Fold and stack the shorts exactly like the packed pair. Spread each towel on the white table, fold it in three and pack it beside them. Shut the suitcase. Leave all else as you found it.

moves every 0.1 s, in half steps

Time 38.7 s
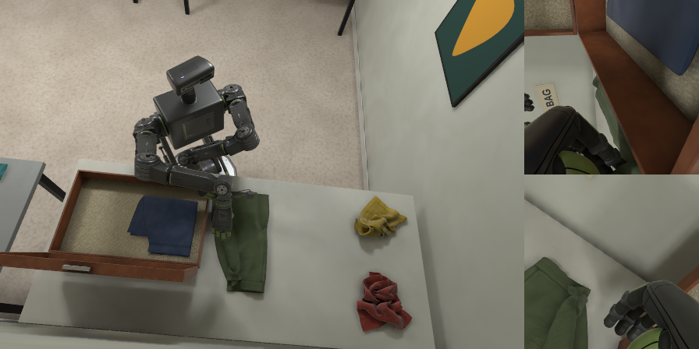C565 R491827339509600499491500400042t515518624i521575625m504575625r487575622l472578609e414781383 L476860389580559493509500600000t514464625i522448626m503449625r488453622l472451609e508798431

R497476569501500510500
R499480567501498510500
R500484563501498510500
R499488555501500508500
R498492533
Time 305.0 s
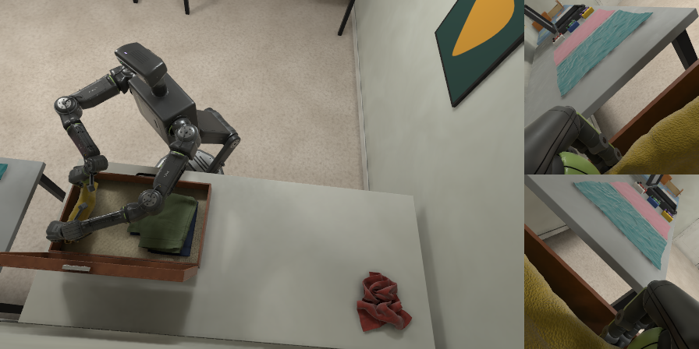C565 R323861395493600500401493493008t511526624i522548625m503550627r488547621l472588610e314807463 L318861340492600501597508478006t525471624i522448626m505452626r488453622l472451609e414813359

Re504462497
Re505462495 L501498504t496464484e492500503
hold
hold
hold
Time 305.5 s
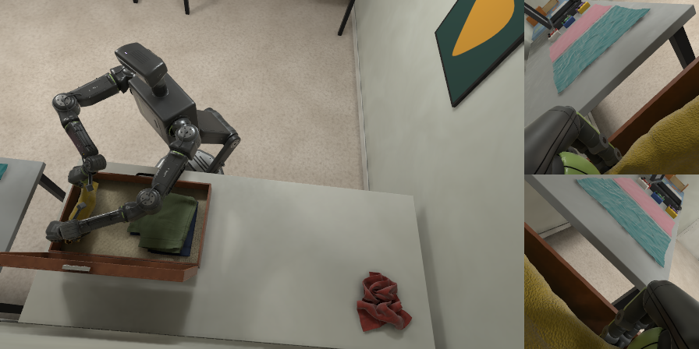C565 R323861395495600500400495493008t511526624i522548625m503550627r488547621l472588610e314802463 L318861339494600501597506478006t525471624i522448626m505452626r488453622l472451609e413812360

hold
hold
R501498504
hold
hold
R499498504
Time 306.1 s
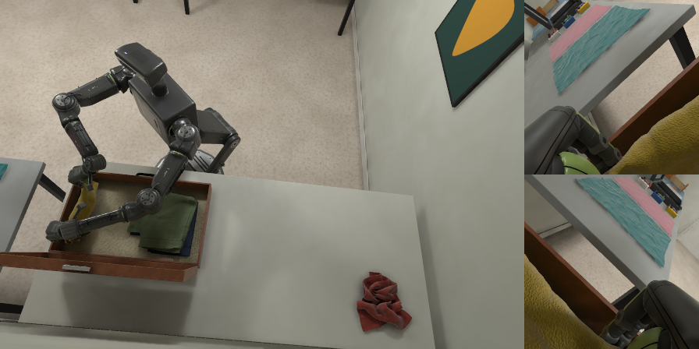C565 R323861395495600500400495493008t511526624i522548625m503550627r488547621l472588610e314802463 L318861340494600501597506478006t525471624i522448626m505452626r488453622l472451609e413812360

hold
hold
hold
hold
R506496503501500504500 L506494503500500502500
R512494502501500508500 L512492502501500506500
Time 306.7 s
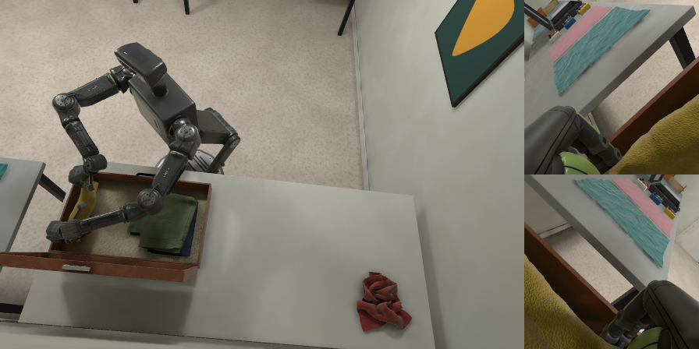C565 R324861396493600500401493493008t511526624i522548625m503550627r488547621l472588610e314802462 L319861340493600501597507477006t525471624i522448626m505452626r488453622l472451609e414812359

R516492500501500508500 L516492500499500510500
R516492500501500510500 L518492500500500512500
R516494502502500512500 L518494502502500512500
R518494502500500514500e518510481 L518494502502500512500
R520494501500500514500e518518481 L518494502502500514500
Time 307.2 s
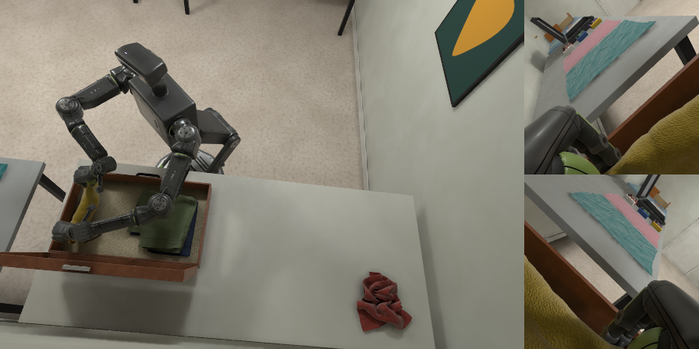C565 R328860395482598501402482493008t511527624i522549625m503551627r488547621l472588610e318802458 L323860339482598502596518478006t525471624i522448626m505452626r488453622l472451609e424815356

R520496501502500514500e521518479 L520494501502500514500
R520498501502500516500e527506476 L520496501502500516500
R522500501500500516500 L522498501500500518500
R522496501500500518500e533494473 L522498501500500518500e538518497
R522498501500500518500e538484471 L522496499502500518500
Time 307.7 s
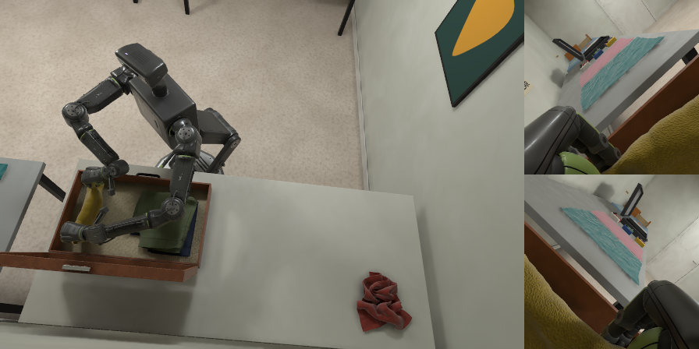C565 R333859395467594503406467492008t511527624i522549625m503551627r487548622l472588610e325803452 L328859339467594503592533478006t525470624i522447627m506451626r488453622l472451609e435820354

R522504501502500518500e541482472 L522502499502500518500t495465485
R522508501502500518500e545486472 L522508501502500518500
R518506502501500520500e545486474 L518508502500500518500
R512510502500500518500e543490476 L514510500500500518500
R506518501500500516500e536502481 L506518501502500518500
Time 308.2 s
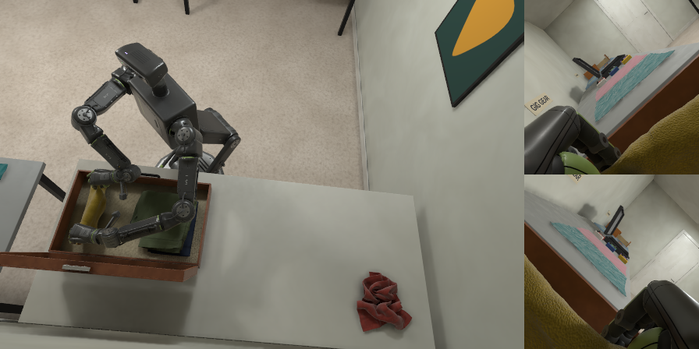C565 R337862394451587504413452492008t511528624i522549625m503552628r487548622l472588610e336799445 L333862338452587504585548478006t525469624i522446627m506451627r488453622l472451609e445827355

R500526502502500514500e528518484 L502526502502500514500
R492520503501500510500 L492520503501500510500
R484510504499500508500 L483510506501500508500
R477506507 L475506507499500506500
R469504506501500504500e481516509 L469504506499500504500
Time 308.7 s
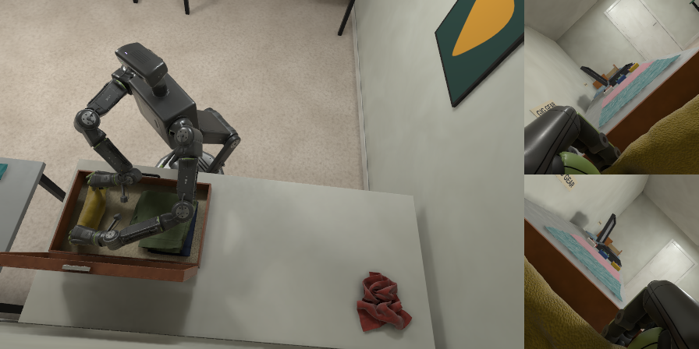C565 R333867395445583505417445492008t511528624i522550625m503552628r487549622l472588610e339802444 L328867339445583505581555479006t525469623i522446627m506451627r488453622l472451609e443834358

R465502507501500504500e475520511 L464500505501498504500
R463502507501500504500e477516511 L463498507501500504500
R464500505e476514513 L465498507499500504500
R468498504499500504500e478512513 L469498506
R480496505 L480496505
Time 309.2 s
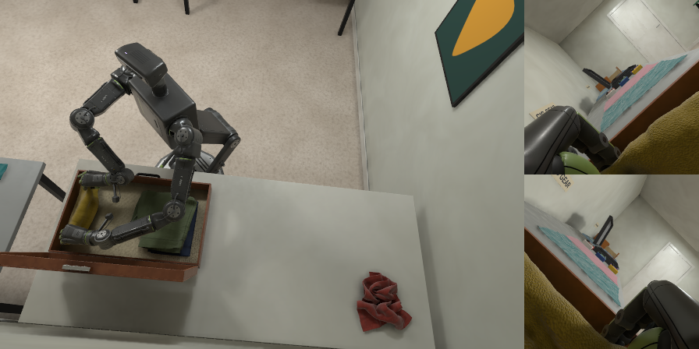C565 R323867395443582505418443492008t511528624i522550625m503552628r487549622l472588610e331806448 L319867339443582505580556479006t525469623i522446627m506450627r488453622l472451609e434836359

L495496505500500502500
hold
hold
hold
hold
L498498502
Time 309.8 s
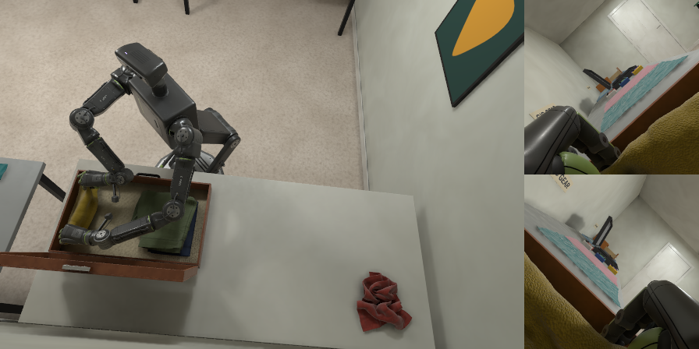C565 R323867395443582505418443492008t511528624i522550625m503552628r487549622l472588610e331806448 L319867340443582505579557479006t525469623i522446627m506450627r488453622l472451609e433836359

hold
hold
hold
R506498503500500500500 L506496503
R512500502 L512498502
R516500502500500500500e511498492 L516500502500500500500
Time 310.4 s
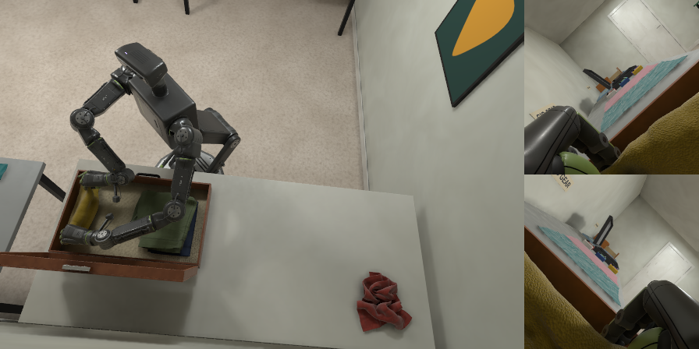C565 R325868395443582505418444492008t511528624i522550625m503552628r487549622l472588610e332806448 L320867339443582505580557479006t525469623i522446627m506450627r488453622l472451609e434836359

R516500502500500498500e513496490 L516500502500500498500
R518500500e511498492 L518500500
R520502501499500496500e511502492 L520502501499500496500
R522504501499500494500 L522504501499500494500
R522506501499500492500 L522502501499500492500
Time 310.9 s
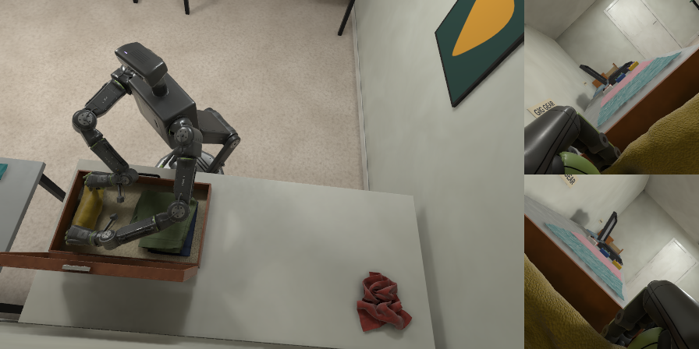C565 R331869395447584505416447492008t511528624i522549625m503552628r487549622l472588610e334806446 L326869339446584505582553479006t525469624i522446627m506451627r488453622l472451609e438834358

R520508501499500490500 L520506501499500490500
R518506502499500490500 L518506500499500490500
R514504500499500490500e496512503 L514504500499500490500
R510504501499500490500e489518508 L510502503498500488500
R506504503499500490500e489516508 L506502503498500488500
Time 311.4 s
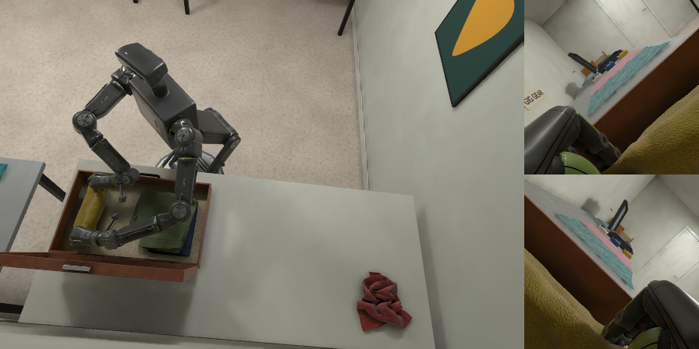C565 R335871394455589504411455492008t511528624i522549625m503551627r487548622l472588610e333809447 L330871338455589504587544478006t525470624i522446627m506451626r488453622l472451609e441831357

R504502503499500490500e489514508 L504502501499500490500
R504502501499500490500e487514510 L504502501499500492500
R504504501499500490500e493516505 L504502503499500490500
R502500502499500492500e491512507 L502498502499500492500
R501500504499500492500e493510505 L501500504499500492500
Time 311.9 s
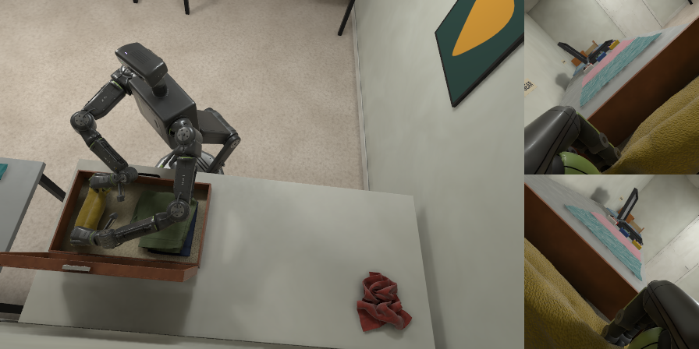C565 R336872394463593503407463493008t511527624i522549625m503551627r487548621l472588610e330813449 L331872338463593503590537478006t525470624i522447627m506451626r488453622l472451609e440828356

R501502504499500494500e495512505 L501500504499500492500
R501500504499500494500e495512505 L500498502499500494500
Re496502503 L500498502
hold
hold
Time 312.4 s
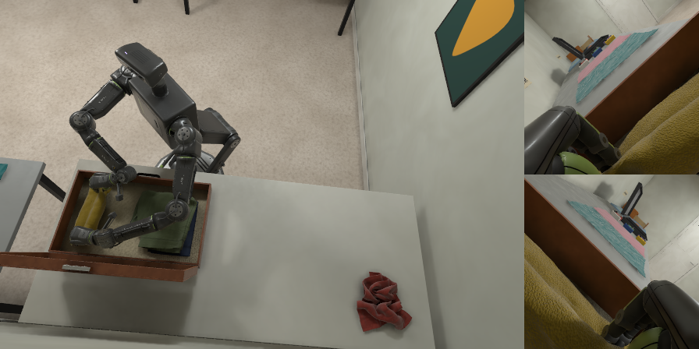C565 R336872394466594503406466493008t511527624i522549625m503551627r488548621l472588610e329814450 L331872338466594503591534478006t524470624i522447626m506451626r488453622l472451609e438827356

hold
hold
R500500502
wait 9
R506498503499500494500 L506498503499500494500
R514498502498500488500e498514502 L514498502498500488500
R520500501500500482500e497520504 L520498499498500482500
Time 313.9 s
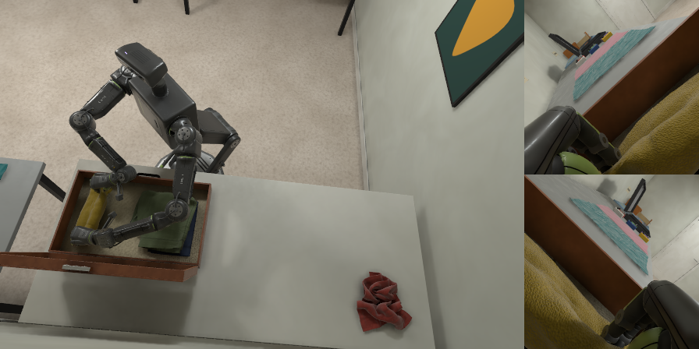C565 R338872394469595502405470493008t511527624i522549625m503551627r488547621l472588610e328815450 L333872338470595503593530478006t524471624i522447626m506451626r488453622l472451609e439825355

R522500501499500480500e497516504 L522498499497500480500
R524500501497500478500 L524498501497500478500
R524502501497500476500 L526500500497502476500
R522502501497500478500 L524500501497502476500
R522502501499500478500 L520500501499500478500
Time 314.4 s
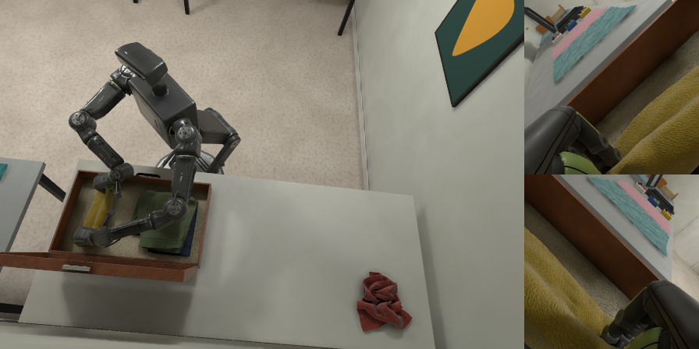C565 R345873394489599501401489493008t511526625i521548625m503550626r488547621l472588610e326818452 L340873338489599501597511477006t524472624i522448626m505452626r488453622l472451609e438819354

R520502501499500480500e495504505 L518500502500500482500
R514502502498500486500e494496503 L514500500498500486500e492484499
R508502501499500492500e498496500 L510500501499500490500t496463484
Re500498500
hold
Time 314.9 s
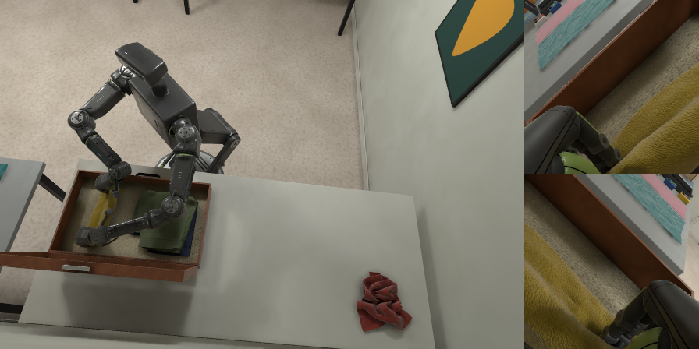C565 R348873393499600500400499493008t511526625i521548625m503549626r488546620l472587610e325818453 L344873337500600500597500477006t524472625i522449626m505453625r488453622l472451609e436816354

L500500502
hold
hold
R500498502
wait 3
R500498502
hold
